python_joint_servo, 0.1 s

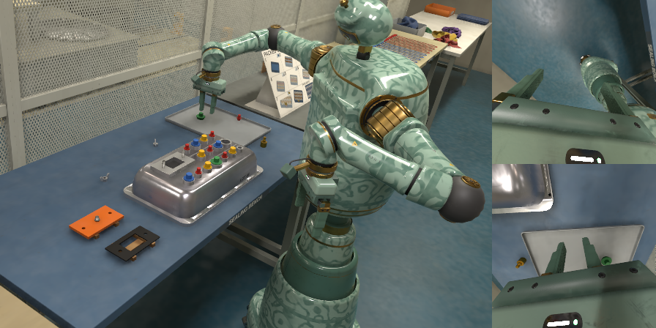R joints 93 78 -98 109 -123 97 -54, 404 -419 122, 0 1 -100, 83 -56 -1, 32. L joints 136 94 -121 136 137 -122 85, 294 382 211, 0 0 -100, 0 -100 0, 110. Torso joints 367. Base. Camera 729 1236 839, -26 -84 -48, -97 21 15
right.servo_j([1.625, 1.368, -1.703, 1.904, -2.143, 1.691, -0.948])
right.gripper.move(0.032)
left.servo_j([2.371, 1.649, -2.113, 2.377, 2.384, -2.128, 1.482])
left.gripper.move(0.110)
torso.move(0.367)
base.move(0.000, 0.000, 0.000)

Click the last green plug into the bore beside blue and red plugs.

right.servo_j([1.592, 1.424, -1.708, 1.791, -2.121, 1.643, -1.094])
left.servo_j([2.371, 1.648, -2.114, 2.377, 2.384, -2.128, 1.483])
